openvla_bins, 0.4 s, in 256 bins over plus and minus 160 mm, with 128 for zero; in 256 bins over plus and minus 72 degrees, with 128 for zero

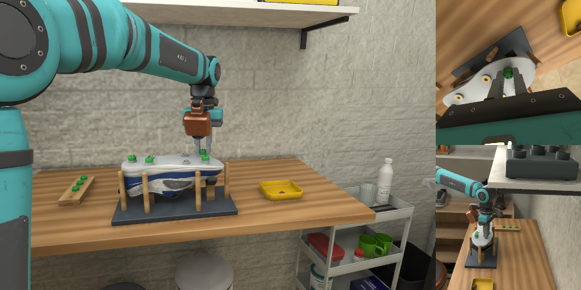R -44 12 801, -1 96 27, 99 4 -12, 20. Camera 398, 1 -96 -27

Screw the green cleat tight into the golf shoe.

128 128 128 128 128 128 86
